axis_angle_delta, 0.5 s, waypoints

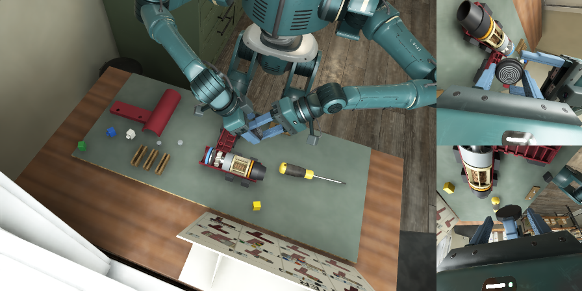R 483 37 168, -25 53 -81, -90 -44 -1, 73. L 477 52 152, 36 -72 -59, 26 -53 81, 56. Base. Camera 973 99 839, -51 -16 -85, -36 93 3

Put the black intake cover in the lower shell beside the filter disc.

right position: -0.3 0.7 -1.0; rotation: -0.91 -0.34 -0.24 0.3
left position: 0.0 0.1 0.0; rotation: 0.91 -0.11 -0.40 1.0; gripper: 5.3
base: 0.0 0.0 0.0
